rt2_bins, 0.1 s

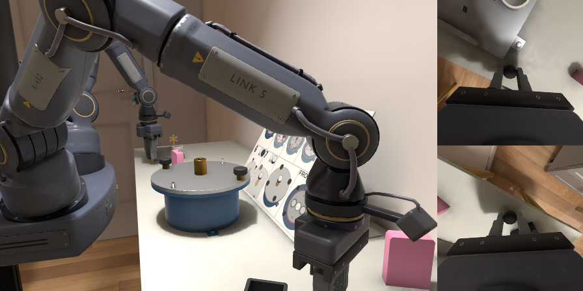R 491 -519 34, 0 0 -100, -82 -58 0, 29. L 274 388 34, 0 0 -100, 49 -87 0, 29. Base. Camera 288 -844 327, 19 96 -21, 98 -21 -3

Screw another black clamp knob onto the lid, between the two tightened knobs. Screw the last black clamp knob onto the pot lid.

0 126 131 143 128 128 138 211 130 122 141 128 128 141 209 128 128 128
